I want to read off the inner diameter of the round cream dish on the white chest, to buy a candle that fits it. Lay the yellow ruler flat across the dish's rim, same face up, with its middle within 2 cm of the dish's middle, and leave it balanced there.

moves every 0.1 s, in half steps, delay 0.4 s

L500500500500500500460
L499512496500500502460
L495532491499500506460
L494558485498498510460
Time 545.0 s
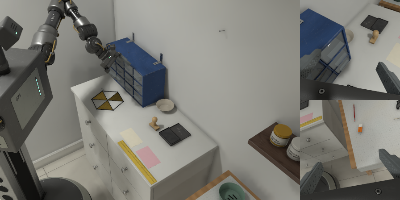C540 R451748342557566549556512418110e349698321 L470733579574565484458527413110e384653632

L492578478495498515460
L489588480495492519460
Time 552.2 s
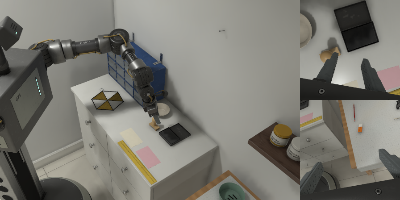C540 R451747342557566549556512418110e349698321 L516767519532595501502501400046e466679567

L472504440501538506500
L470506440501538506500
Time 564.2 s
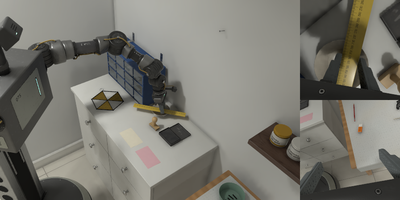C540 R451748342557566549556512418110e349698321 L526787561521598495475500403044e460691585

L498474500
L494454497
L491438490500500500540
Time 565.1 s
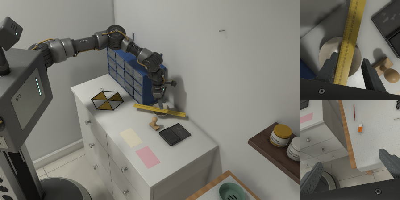C540 R451748342557566549556512418110e349698321 L523772558521598495476500403062e457681590

L460486461
L471492471
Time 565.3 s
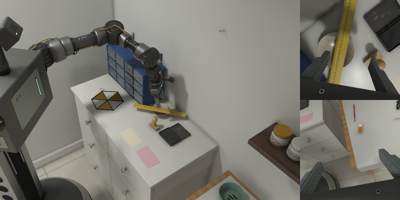C540 R451748342557566549556512418110e349698321 L518764553522597495475500403091e456676591

L485496483
hold
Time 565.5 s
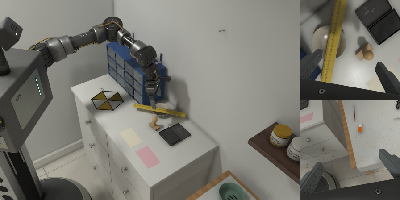C540 R451748342557566549556512418110e349698321 L513760547521598495476500403110e456673591

hold
hold
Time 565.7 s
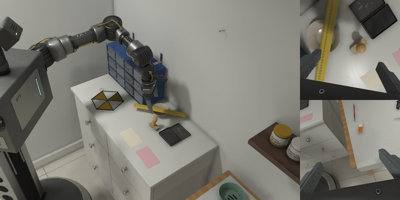C540 R451748342557566549556512418110e349698321 L509759544521598495476500403110e456673591

hold
hold
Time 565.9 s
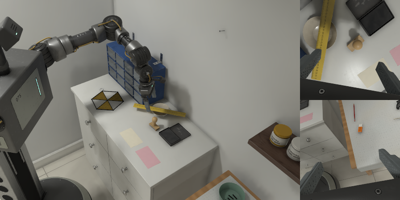C540 R451748342557566549556512418110e349698321 L508758542521598494476500403110e456673590

hold
hold
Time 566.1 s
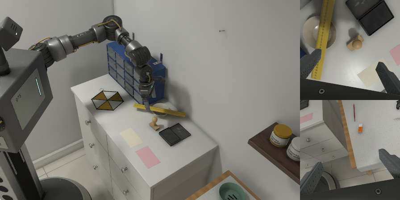C540 R451748342557566549556512418110e349698321 L508758542521598494476500403110e456673590

hold
hold
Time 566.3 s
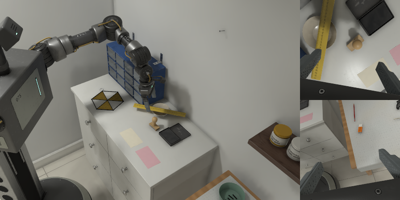C540 R451748342557566549556512418110e349698321 L508758542520598494476500403110e456673590

hold
hold
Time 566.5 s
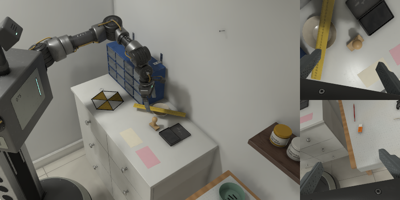C540 R451748342557566549556512418110e349698321 L508758542520598494475500403110e456673590

hold
hold
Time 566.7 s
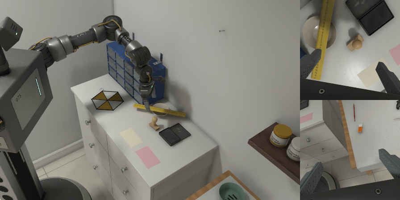C540 R451748342557566549556512418110e349698321 L508758542520598494475499403110e456673590

hold
hold
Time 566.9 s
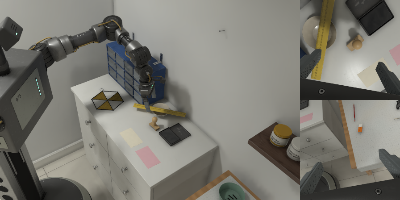C540 R451748342557566549556512418110e349698321 L508758542520598494475499403110e456673590

done
